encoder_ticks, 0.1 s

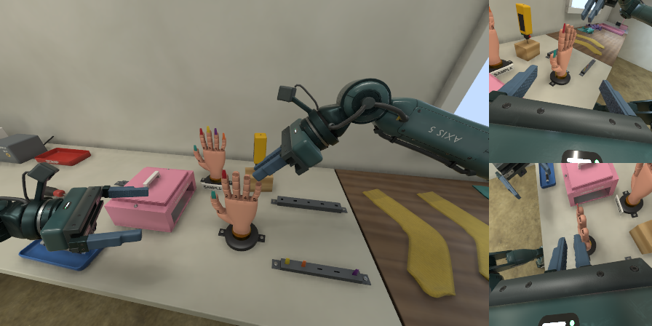R joints 92 46 -72 112 -72 64 -12, 430 -37 261, 13 70 -71, 98 -18 -1, 14. L joints 86 93 -97 124 -15 39 -90, 381 209 199, 30 -93 -22, -95 -31 0, 110. Torso joints 266. Base. Camera 119 -1 475, 85 -1 -53, -1 -100 0
3093,2571,1233,3327,1230,2771,1912,14,3027,3102,939,3456,1880,2497,1027,110,266,0,0,2048

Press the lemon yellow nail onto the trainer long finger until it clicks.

3055,2685,1232,3409,1255,2753,1861,14,3027,3101,939,3456,1880,2496,1027,110,266,0,0,2048
